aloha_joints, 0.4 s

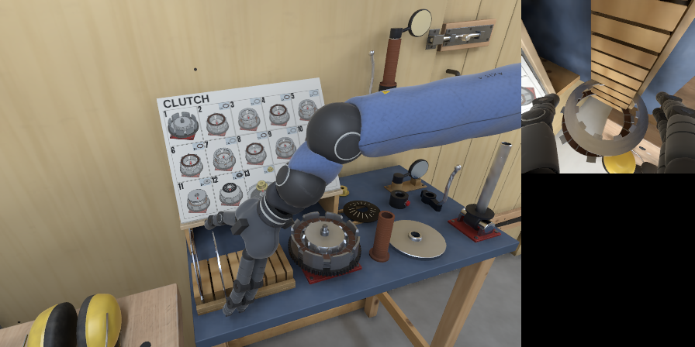R joints 95 23 -99 98 -48 -13 -22, 874 152 84, 39 47 -79, -91 4 -42, 152, tips 0 -94 175, 15 91 178, -15 91 177. Torso joints 608. Base. Camera 438 233 535, 80 -33 -50, -41 -91 -6
[1.652, 0.393, -1.728, 1.710, -0.837, -0.222, -0.376, 1.00, 0.000, -0.094, 0.175, 0.015, 0.091, 0.178, -0.015, 0.091, 0.177, 0.608, 0.000, 0.000, 0.000]

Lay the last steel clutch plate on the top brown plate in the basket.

[1.652, 0.394, -1.728, 1.711, -0.838, -0.222, -0.376, 0.83, 0.000, -0.072, 0.183, 0.015, 0.091, 0.178, -0.015, 0.072, 0.184, 0.608, 0.000, 0.000, 0.000]
